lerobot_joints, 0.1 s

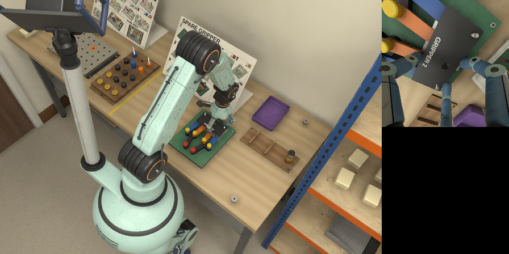R joints 1 32 118 8 25 -8, 405 4 44, -3 5 -100, 100 -1 -3, 62, tips 0 -51 147, 28 19 145, -27 19 142. Torso joints 286. Base. Camera -339 -455 1322, 43 35 -83, 64 -77 0
{"j1.pos": 1.2, "j2.pos": 31.5, "j3.pos": 118.0, "j4.pos": 7.6, "j5.pos": 25.5, "j6.pos": -7.8, "grip.pos": 44, "thumb_x.pos": 0.0, "thumb_y.pos": -50.8, "thumb_z.pos": 146.6, "index_x.pos": 28.1, "index_y.pos": 19.5, "index_z.pos": 145.1, "middle_x.pos": -26.5, "middle_y.pos": 18.9, "middle_z.pos": 142.0, "t1.pos": 286.5, "forward.pos": 0.0, "left.pos": 0.0, "turn_left.pos": 0.0}

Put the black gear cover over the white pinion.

{"j1.pos": 1.3, "j2.pos": 31.5, "j3.pos": 118.0, "j4.pos": 7.7, "j5.pos": 25.5, "j6.pos": -7.8, "grip.pos": 33, "thumb_x.pos": 0.0, "thumb_y.pos": -41.3, "thumb_z.pos": 145.6, "index_x.pos": 26.7, "index_y.pos": 13.9, "index_z.pos": 144.1, "middle_x.pos": -26.0, "middle_y.pos": 13.4, "middle_z.pos": 141.5, "t1.pos": 286.5, "forward.pos": -0.1, "left.pos": 0.2, "turn_left.pos": 0.0}
